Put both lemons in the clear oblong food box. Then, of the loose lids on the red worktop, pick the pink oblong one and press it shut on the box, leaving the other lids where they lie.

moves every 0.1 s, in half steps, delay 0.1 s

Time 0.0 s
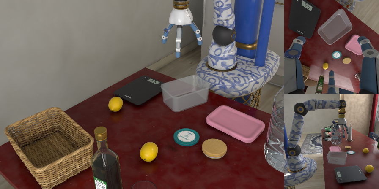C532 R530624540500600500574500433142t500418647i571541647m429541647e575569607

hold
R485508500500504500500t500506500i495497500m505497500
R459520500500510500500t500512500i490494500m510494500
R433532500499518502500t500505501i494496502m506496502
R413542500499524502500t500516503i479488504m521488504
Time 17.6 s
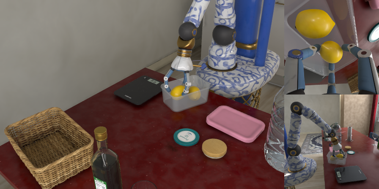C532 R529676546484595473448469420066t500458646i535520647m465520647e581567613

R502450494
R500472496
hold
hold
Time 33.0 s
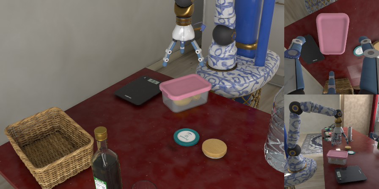C532 R534642548500600500494500400142t500417646i572542646m428542646e581567613

hold
hold
hold
hold
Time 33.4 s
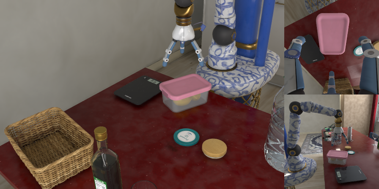C532 R534643548500600500494500400142t500417646i572542646m428542646e581567613

hold
hold
hold
hold
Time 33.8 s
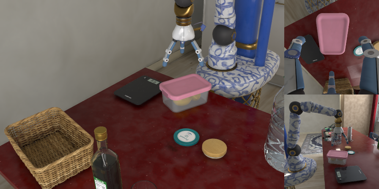C532 R534643548500600500494500400142t500417646i572542646m428542646e581567613

done
